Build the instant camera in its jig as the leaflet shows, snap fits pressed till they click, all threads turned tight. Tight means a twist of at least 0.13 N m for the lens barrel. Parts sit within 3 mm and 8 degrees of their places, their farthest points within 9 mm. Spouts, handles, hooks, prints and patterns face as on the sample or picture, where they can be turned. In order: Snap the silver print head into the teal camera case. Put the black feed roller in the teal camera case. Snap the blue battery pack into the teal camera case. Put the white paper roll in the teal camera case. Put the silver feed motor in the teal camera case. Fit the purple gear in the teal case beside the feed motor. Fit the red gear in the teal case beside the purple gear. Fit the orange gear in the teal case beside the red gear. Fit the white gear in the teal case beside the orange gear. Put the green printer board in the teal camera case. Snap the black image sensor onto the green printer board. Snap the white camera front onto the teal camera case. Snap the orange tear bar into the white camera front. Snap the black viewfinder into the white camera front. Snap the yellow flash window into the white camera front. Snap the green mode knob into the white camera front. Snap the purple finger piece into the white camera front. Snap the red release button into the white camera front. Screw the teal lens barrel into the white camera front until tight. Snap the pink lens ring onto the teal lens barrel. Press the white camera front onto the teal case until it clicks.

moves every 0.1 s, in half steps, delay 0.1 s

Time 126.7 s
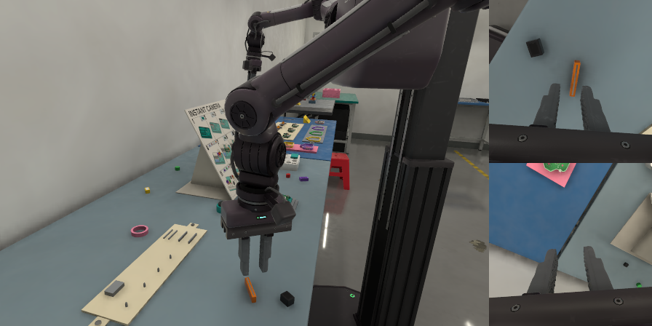C518 R511531611491599495529498404030e583446580 L509590360500600500404500471024e558476324

R521556501495482503500e509550512
R514560492495478503500e505554511
R506562484495474503500e498554509
R498560476495472503500e489556507
R488556470495470503500e481554507
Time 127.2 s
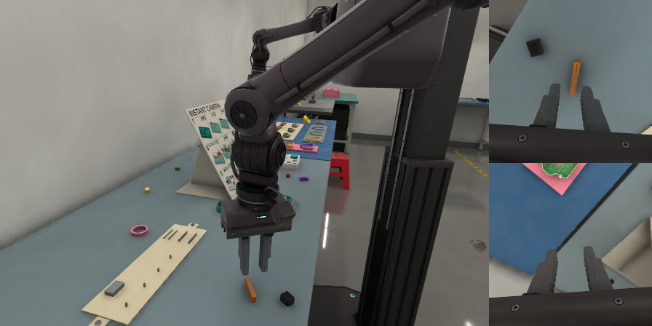C518 R516549611489598486550494414030e585462584 L509590360500600500404500471024e558476324

R480552466497466503500e474546503
R476548463499462502500
R471542462499460504500e465542499
R465534464499458504500e460536496
R462526467501456504500e453522494
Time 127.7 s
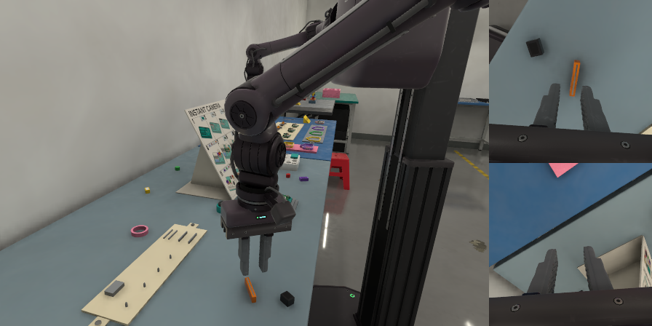C518 R509562602492598480575493434030e578472584 L509590360500600500404500471024e557475324

R457516470503452505500e450514491
R456506475505450505500e445508490
R459502480507454504500e451504488
R461494486509456504500e455498487
R462488491509458504500e453492488
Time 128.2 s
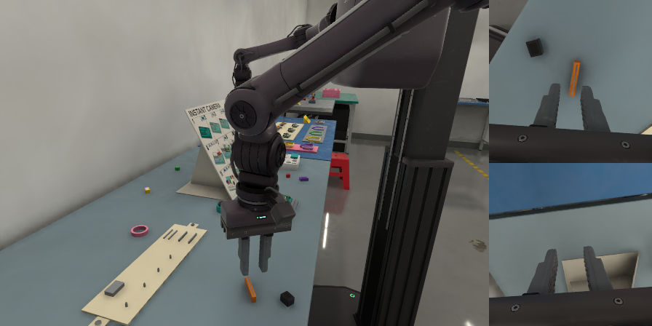C518 R497567595497598482597498475030e563475581 L509590360500600500404500471024e557475324

R464482497511462503500e456488489
R468478503511464503500e458486491
R471474506511468501500e463484485
R473474507511472501500e465482487
R477474508511476501500
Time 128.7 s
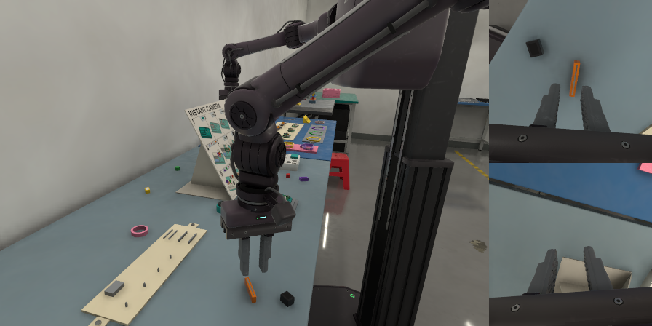C518 R488562595500599490600501507030e555472579 L509590360500600500404500471024e558475324

R482474509511478501500
R484476510509482502500
R488480508506486500500e480486489
R493484506504490501500e486486493
R495488503504494501500
